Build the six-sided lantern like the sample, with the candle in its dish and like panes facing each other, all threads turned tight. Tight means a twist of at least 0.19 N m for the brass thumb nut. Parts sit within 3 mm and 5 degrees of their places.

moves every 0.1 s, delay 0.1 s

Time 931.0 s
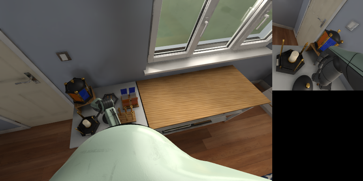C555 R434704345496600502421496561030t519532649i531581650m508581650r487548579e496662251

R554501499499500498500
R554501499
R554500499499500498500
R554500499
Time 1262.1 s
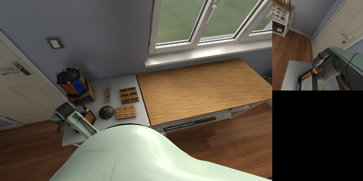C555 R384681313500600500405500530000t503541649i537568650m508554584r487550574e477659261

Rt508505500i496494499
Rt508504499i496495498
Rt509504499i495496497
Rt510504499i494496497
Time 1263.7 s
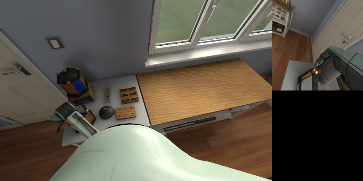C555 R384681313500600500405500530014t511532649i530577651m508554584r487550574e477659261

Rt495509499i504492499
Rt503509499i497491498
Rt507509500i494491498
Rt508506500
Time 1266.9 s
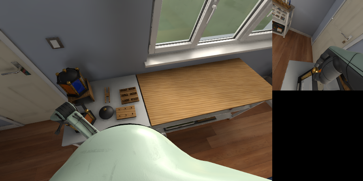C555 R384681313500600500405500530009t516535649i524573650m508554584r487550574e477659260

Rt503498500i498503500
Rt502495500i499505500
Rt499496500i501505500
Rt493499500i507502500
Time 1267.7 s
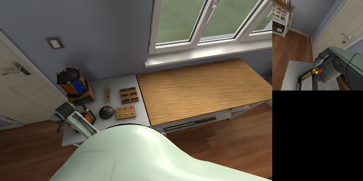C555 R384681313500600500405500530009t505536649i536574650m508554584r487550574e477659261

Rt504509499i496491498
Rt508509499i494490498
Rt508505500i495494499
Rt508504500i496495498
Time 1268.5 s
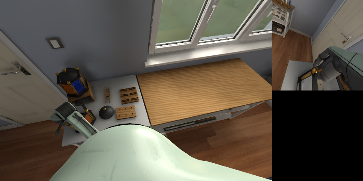C555 R384681313500600500405500530004t508539649i532570650m508554584r487550574e477659261

Rt512506498i493494498
Rt511507498i494494498
Rt509509498
Rt505499500i498502500
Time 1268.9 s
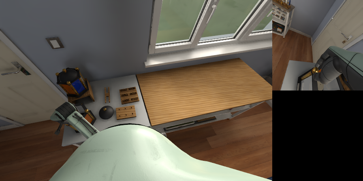C555 R384681313500600500405500530010t517535649i522573650m508554584r487550574e477659261

Rt503496500i499505500
Rt501496500i500505500
Rt496498500i505503500
Rt489501500i511499500
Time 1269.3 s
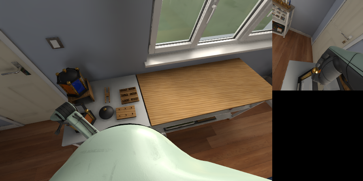C555 R384681313500600500405500530015t520531649i521578650m508554584r487550574e477659261

Rt484506500i515494500
Rt486508500i513492500
Rt494509499i506492499
Rt502510499i498491498
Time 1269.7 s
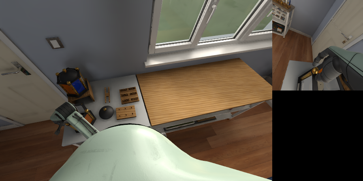C555 R384681313500600500405500530007t503537649i538572650m508554584r487550574e477659260

Rt507510499i494490498
Rt508506500
Rt508505500i496495499
Rt508505499i495496498
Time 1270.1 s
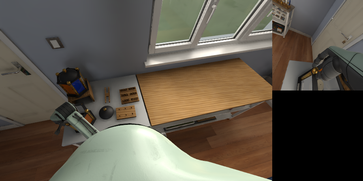C555 R384681313500600500405500530000t505542649i535567650m508554584r487550574e477659261

Rt509504499i494496498
Rt511504499i494496498
Rt512505498i494496497
Rt512506498i494495497
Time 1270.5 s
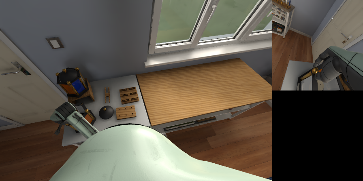C555 R384681313500600500405500530006t510537649i530571650m508554584r487550574e477659261

Rt511507498i494494498
Rt509508498i495493498
Rt505500500i496501500
Rt503497500i498504500
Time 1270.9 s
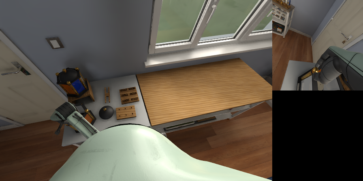C555 R384681313500600500405500530010t518534649i521574650m508554584r487550574e477659260

Rt502496500i500505500
Rt498497500i503504500
Rt491500500i508501500
Rt485504500i513496500
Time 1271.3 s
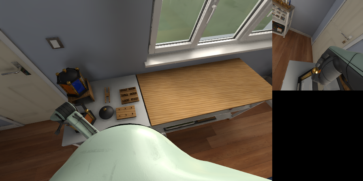C555 R384681313500600500405500530016t519531649i523578650m508554584r487550574e477659261

Rt484508500i514492500
Rt491509499i509492499
Rt500509499i502492499
Rt506510499i496491498
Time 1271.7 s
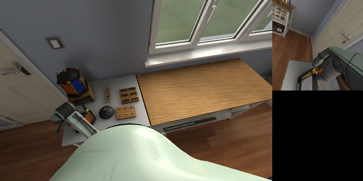C555 R384681313500600500405500530004t502539649i538570650m508554584r487550574e477659261

Rt508509499i494491498
Rt508505500i496494499
Ri496495499
Rt509504500i495496498
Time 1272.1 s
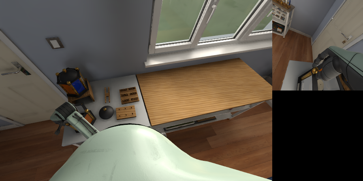C555 R384681313500600500405500530000t505542649i535567650m508554584r487550574e477659261

Rt510504499i494496497
Rt511504498i493496497
Rt512505498i493496497
Rt512506498i494494498
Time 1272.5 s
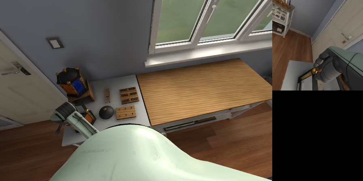C555 R384681313500600500405500530006t510537649i529571650m508554584r487550574e477659261

Rt511508498i495493498
Rt509509498
Rt504499500i498502500
Rt502496500i499505500
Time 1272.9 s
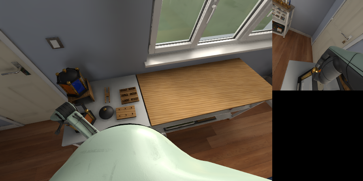C555 R384681313500600500405500530010t519535649i521574650m508554584r487550574e477659260

Rt500496500i501505500
Rt494498500i506503500
Rt487502500i512498500
Rt484507500i515494500
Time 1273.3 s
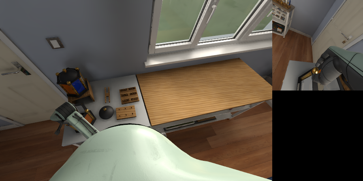C555 R384681313500600500405500530016t517531649i525578650m508554584r487550574e477659261

Rt488509499i511492499
Rt496509499i504492499
Rt503509499i497491498
Rt507509499i494490498
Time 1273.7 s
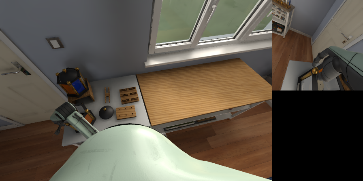C555 R384681313500600500405500530002t503540649i538569650m508554584r487550574e477659261

Rt508506500i495494499
Rt508505500
Rt509504500i496496498
Rt510504499i495496498
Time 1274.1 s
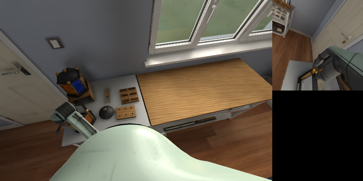C555 R384681313500600500405500530001t506541649i534568650m508554584r487550574e477659261

Rt511504499i494496498
Rt511505498i493495497
Rt512506498i494495497
Rt511507498i494494498
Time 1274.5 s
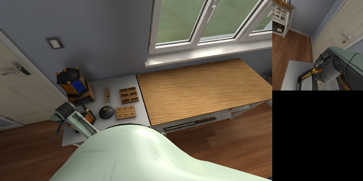C555 R384681313500600500405500530007t512536649i527572650m508554584r487550574e477659261

Rt510509498i496493498
Rt505500500i497501500
Rt503497500i499504500
Rt502496500i500505500
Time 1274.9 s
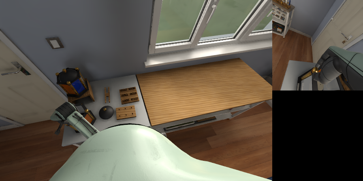C555 R384681313500600500405500530011t519534649i521575650m508554584r487550574e477659260

Rt497497500i503504500
Rt490500500i510500500
Rt484505500i514495500
Rt485508500i514492500
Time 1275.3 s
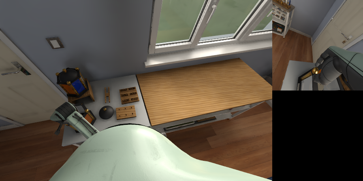C555 R384681313500600500405500530016t513531649i528578650m508554584r487550574e477659261

Rt492509499i507492499
Rt501510499i500491499
Rt507510499i495490498
Rt508509499i495491498
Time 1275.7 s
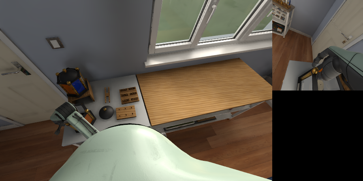C555 R384681313500600500405500530000t504541649i537567650m508554584r487550574e477659261

Rt508505500i496495499
Rt508504500i495496498
Rt510503500i495496498
Rt510504499i494496498
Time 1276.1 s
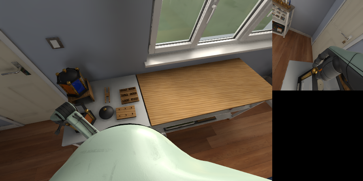C555 R384681313500600500405500530001t506541649i533568650m508554584r487550574e477659261

Rt512505498i494496497
Rt512506498i493495497
Rt512507498i494494497
Rt511508498i495493498
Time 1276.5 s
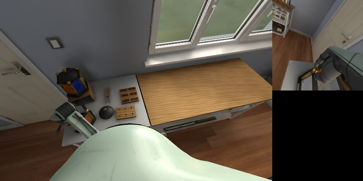C555 R384681313500600500405500530008t513536649i526573650m508554584r487550574e477659260

hold
Rt504498500i498503500
Rt502495500i499505500
Rt499496500i501505500
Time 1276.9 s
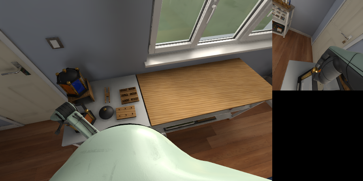C555 R384681313500600500405500530012t519534649i521575650m508554584r487550574e477659260

Rt493499499i507502500
Rt486504500i513497500
Rt484507500i515493500
Rt489509500i510492500
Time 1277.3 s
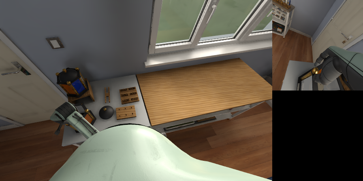C555 R384681313500600500405500530013t510533649i531577650m508554584r487550574e477659261

Rt498509499i503492499
Rt505510499i497491498
Rt508509499i494490497
Rt508505500i495494499
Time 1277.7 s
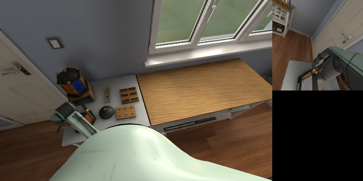C555 R384681313500600500405500530000t505542649i536567649m508554584r487550574e477659261

Rt508504500
Rt509504499i495496498
Rt510504499i495496497
Rt511505498i494496497
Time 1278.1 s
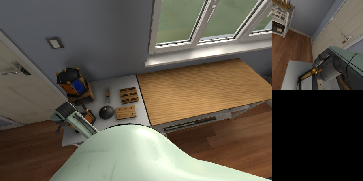C555 R384681313500600500405500530003t507540649i533569650m508554584r487550574e477659261

Rt511505498i493495497
Rt511506498i493495498
Rt511508498i494494498
Rt509509498
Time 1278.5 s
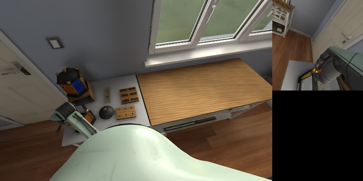C555 R384681313500600500405500530009t515535649i524573650m508554584r487550574e477659260

Rt504499500i497502500
Rt502496500i499505500
Rt501496500i500505500
Rt496498500i505503500
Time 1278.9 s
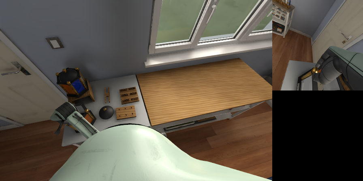C555 R384681313500600500405500530014t519532649i521576650m508554584r487550574e477659260

Rt489502500i511499500
Rt485506500i515494500
Rt486508500i513492500
Rt494509499i506492499
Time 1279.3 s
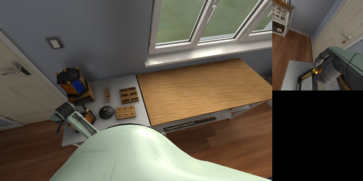C555 R384681313500600500405500530011t507534649i535575650m508554584r487550574e477659260

Rt502509499i498491498
Rt507510499i494490498
Rt509506500i495493499
Ri496495499
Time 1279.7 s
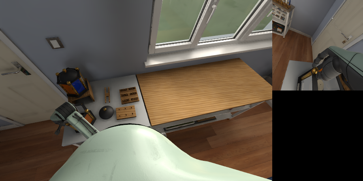C555 R384681313500600500405500530000t505542649i535567650m508554584r487550574e477659261

Rt508505500i496496498
R500501500t509504499i495496498
Rt510504499i494496498
Rt511504498i494496497
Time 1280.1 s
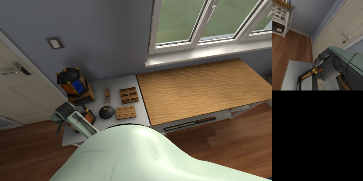C555 R384681313500600500405500530004t508539649i532570650m508554584r487550574e477659261

Rt512505498i494495497
Rt511507498i495494497
Rt510508498i496494498
Rt504500500i497502500
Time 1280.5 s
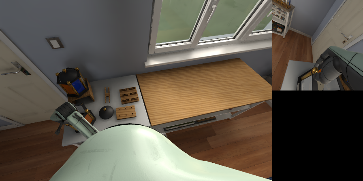C555 R384681313500600500405500530009t515535649i525573650m508554584r487550574e477659260

Rt502497500i499504500
Rt501495500i500505500
Rt498497500i502503500
Rt492500500i507500500
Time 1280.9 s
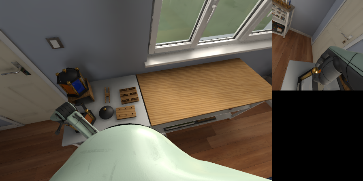C555 R384681313500600500405500530015t517532649i523577650m508554584r487550574e477659261

Rt487505500i512496500
Rt487508500i513493500
Rt493508500i508492500
Rt500509499i501492499
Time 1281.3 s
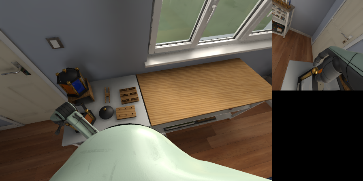C555 R384681313500600500405500530008t503536649i537573650m508554584r487550574e477659261

Rt506510499i495491498
Rt508509499i494491498
Rt508505500i496494499
Ri497495499
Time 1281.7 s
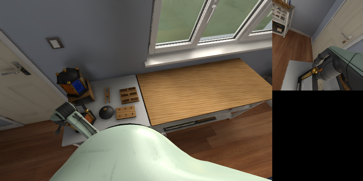C555 R384681313500600500405500530000t505542649i535567650m508554584r487550574e477659260

Ri497495498
hold
Rt507505500i497495498
Ri497495498
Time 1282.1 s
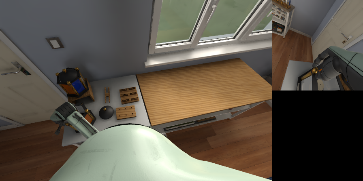C555 R384681313500600500405500530001t506541649i534568650m508554584r487550574e477659261

Rt508505499
Ri497495498
hold
Rt499499500i500502500
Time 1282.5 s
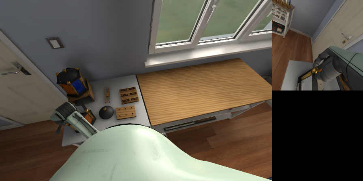C555 R384681313500600500405500530003t508539649i533569650m508554584r487550574e477659260

Rt497497500i503504500
hold
Rt497499500i503502500
Rt497501500i503499500
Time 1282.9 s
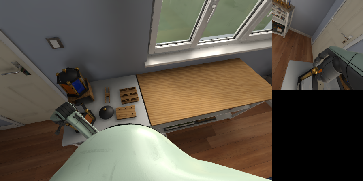C555 R384681313500600500405500530007t505537649i535573650m508554584r487550574e477659261

Rt497503500i503498500
Rt498503500i502497500
Rt501504500i499496499
Rt506507499i496493498
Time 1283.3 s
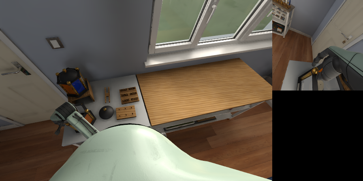C555 R384681313500600500405500530003t502540649i538570650m508554584r487550574e477659261

Rt508509499i494491498
Rt508505500i495494499
hold
Rt507505500
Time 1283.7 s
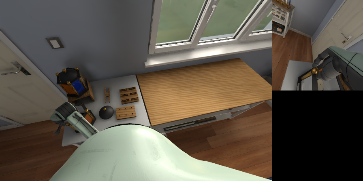C555 R384681313500600500405500530000t505542649i535567650m508554584r487550574e477659261

hold
hold
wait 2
Rt507505500
hold
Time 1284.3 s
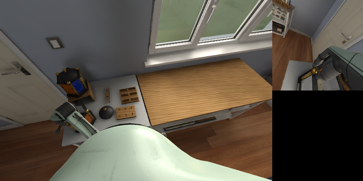C555 R384681313500600500405500530000t505541649i534568650m508554584r487550574e477659261

Rt505507499
Rt501503499i500497498
Rt497499500i503502500
Rt497497500i504504500
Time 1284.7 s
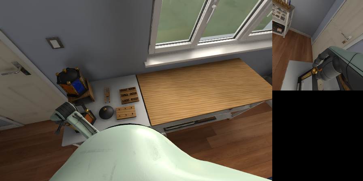C555 R384681313500600500405500530001t505541649i534568650m508554584r487550574e477659261

Rt501494500i500506500
Rt508492500i493508500
Rt514492500i487508500
Rt514494500i486505500
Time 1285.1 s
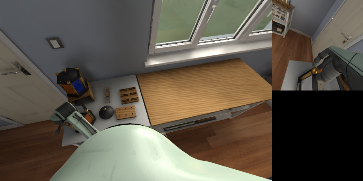C555 R384681313500600500405500530011t508535649i533575650m508554584r487550574e477659261

Rt499501500i501500500m500500501
Rt502500500i496502500m500499504r500499504
Rt503500500i496502500m500499505r500499506
Rt506506500i493500500m500499504r500499505
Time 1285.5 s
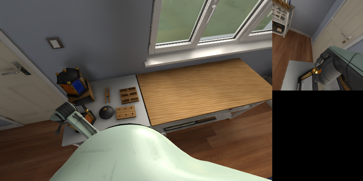C555 R384681313500600500405500530015t515532649i525579650m508553587r487549576e477659261

Rt503507500i498496500
Ri500495500
Rt501501499i501494500
Ri500495500
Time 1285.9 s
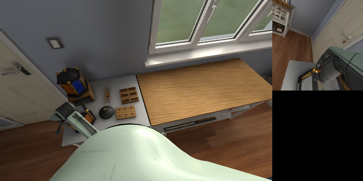C555 R384681313500600500405500530011t519535650i521577650m508552590r487548580e477659261

Rt501506498i500498499
Rt501511498i501495498m500500498r500500498
Rt501514498i501494498m500499496r500500496
hold
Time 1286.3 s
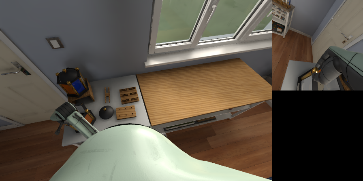C555 R384681313500600500405500530010t519534649i521575650m508553589r487548580e477659260

Rt501511497m500500496r500500496
Ri501493498m500500496r500500497
Rm500500496r500500497
Rm500500496r500501497
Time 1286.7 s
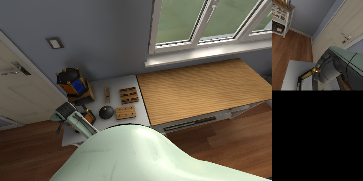C555 R384681313500600500405500530009t519536649i521575650m508552584r487548575e477659261

hold
Rm500500496r500501497
hold
Rm500500497r500501497
